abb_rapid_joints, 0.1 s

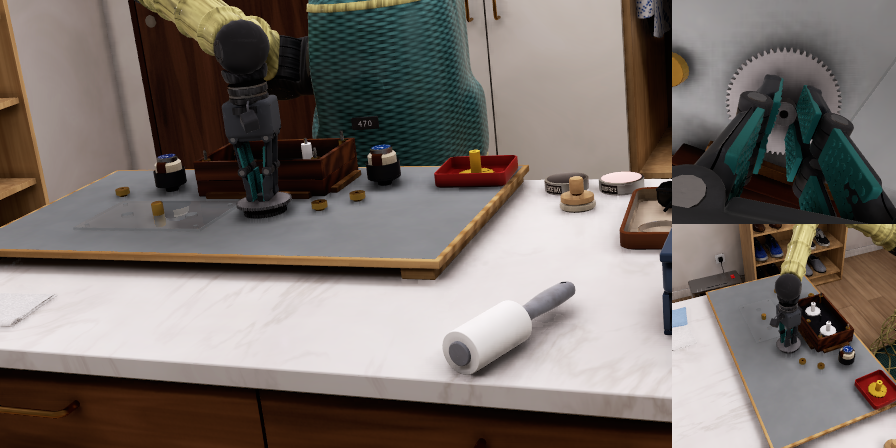R joints 125 14 50 76 -49 -74 44, 858 -14 74, 1 -1 -100, 1 -100 1, 15. Torso joints 450. Camera 2530 615 540, -91 -28 -29, -25 96 -13
MoveAbsJ [125.1,13.8,50.2,76.4,-48.6,-74.1,44.0], vmax, fine, tool0;
g_MoveTo 15.0;
Set_torso [450.1];

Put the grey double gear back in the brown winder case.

MoveAbsJ [125.4,14.1,51.1,76.0,-48.8,-75.3,43.9], vmax, fine, tool0;
g_MoveTo 0.0;
Set_torso [449.1];
